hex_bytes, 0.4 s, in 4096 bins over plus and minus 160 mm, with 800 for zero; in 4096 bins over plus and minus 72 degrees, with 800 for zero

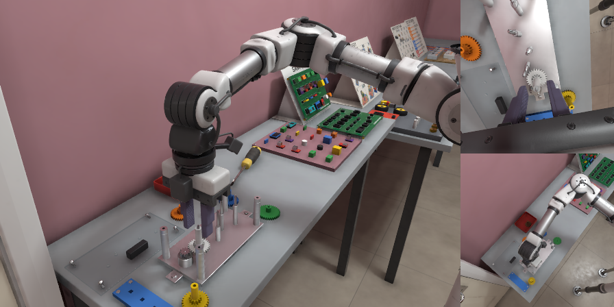R -56 393 505, 1 100 1, 81 0 -58, 32. Base. Camera 1275, 0 44 90, 100 -1 0

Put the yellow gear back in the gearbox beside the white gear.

5F197A6A7800800800B55800800800
